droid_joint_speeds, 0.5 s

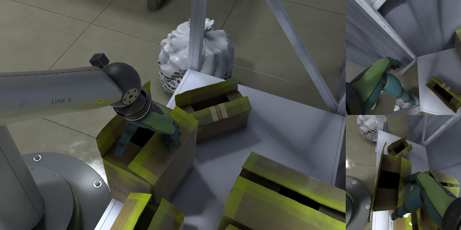R joints 11 4 -47 59 9 -44 6, 379 -6 223, -23 -17 -96, 77 57 -28, 96, tips 15 -12 123, 21 106 124, 4 106 125, -13 107 122, -28 104 102. L joints 14 22 -13 86 13 -60 19, 581 294 446, 0 0 -100, -100 -10 0, 96, tips 15 12 123, 21 -106 124, 4 -106 125, -13 -107 122, -28 -104 102. Camera 455 -481 898, -2 64 -77, 100 5 2

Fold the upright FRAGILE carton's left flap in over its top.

[-0.29, 0.07, -0.04, 0.66, -0.26, -0.40, 0.20, 0.00, 0.000, 0.000, 0.000, 0.000, 0.000, 0.000, 0.000, 0.000, 0.000, 0.000, 0.000, 0.000, 0.000, 0.000, 0.000, 0.00, 0.00, 0.00, 0.00, 0.00, 0.00, 0.00, 0.00, 0.000, 0.000, 0.000, 0.000, 0.000, 0.000, 0.000, 0.000, 0.000, 0.000, 0.000, 0.000, 0.000, 0.000, 0.000]
